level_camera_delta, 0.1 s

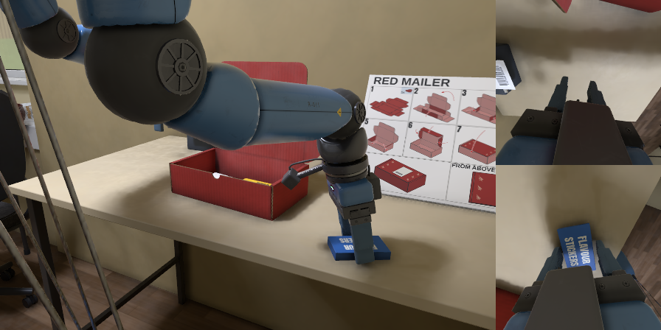R 181 308 535, 21 98 1, 2 0 -100, 66. L -233 200 1001, 0 100 0, -56 0 -83, 40. Base. Camera 325, 0 30 95, 100 0 0

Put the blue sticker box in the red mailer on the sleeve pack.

R500500500500500500497 L500500500 B500500500
